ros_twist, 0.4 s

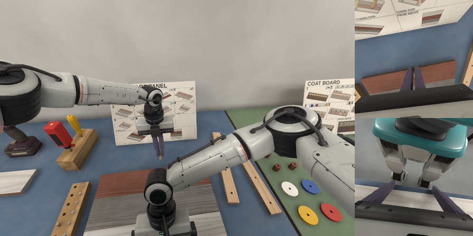R 188 27 18, -44 -6 -89, -12 99 0, 128. L 518 71 81, -12 -5 -99, 9 -100 4, 6. Base. Head 0 40. Camera 155 0 576, 77 0 -64, 0 -100 0

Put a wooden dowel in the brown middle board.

right_twist: {linear: {x: 0.001, y: -0.001, z: 0.000}, angular: {x: 0.00, y: 0.00, z: 0.00}}
right_gripper: {position: 0.128}
left_twist: {linear: {x: 0.012, y: -0.028, z: -0.053}, angular: {x: 0.09, y: 0.06, z: 0.06}}
left_gripper: {position: 0.000}
cmd_vel: {linear: {x: 0.000, y: 0.000}, angular: {z: 0.000}}
head: {pan: 0.00, tilt: 0.00}
